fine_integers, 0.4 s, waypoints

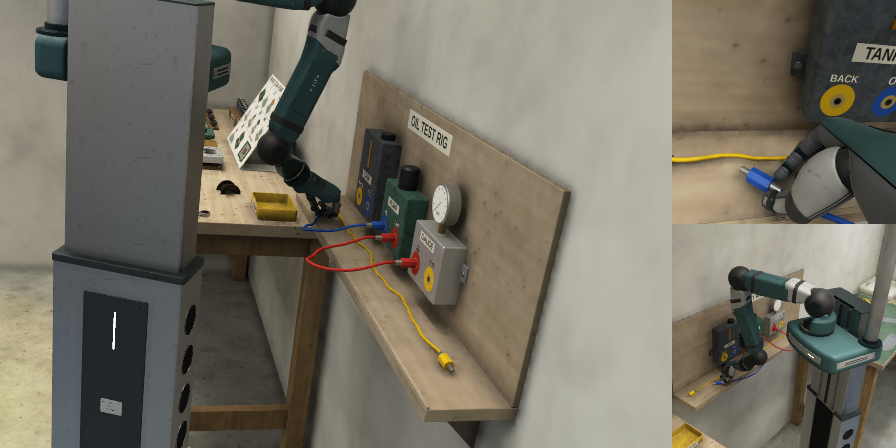R 316 -313 14, 56 0 -83, -7 -100 -4, 6, tips 15 31 124, 16 61 125, 7 43 74. Base. Camera -1409 -560 584, 94 12 -32, 17 -98 13
31560,-31345,1445,-29826,1163,-9173,606,1522,3131,12435,1561,6133,12514,656,4340,7436,0,0,0

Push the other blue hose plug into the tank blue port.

31385,-31188,1138,-29803,1176,-9144,692,1466,3073,12427,1472,6287,12514,653,4341,7446,-2,0,-1
